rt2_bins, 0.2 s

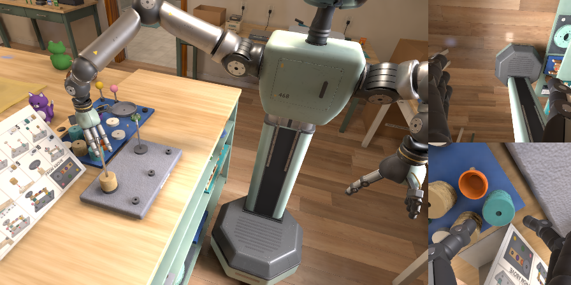R 363 -712 943, 1 1 -100, 49 87 1, 62, tips 0 -41 145, 23 101 131, 0 39 146, -23 96 135. L 415 250 1089, 0 0 -100, 0 -100 0, 126, tips 0 76 145, 23 -74 147, 0 -74 147, -23 -74 147. Base. Camera 987 -58 1611, -75 -21 -63, -31 95 7

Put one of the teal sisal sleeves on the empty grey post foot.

0 128 128 128 128 128 128 128 128 128 128 128 128 128 128 128 128 128 128 128 128 128 128 128 128 128 0 128 128 128 128 128 128 128 128 128 128 128 128 128 128 128
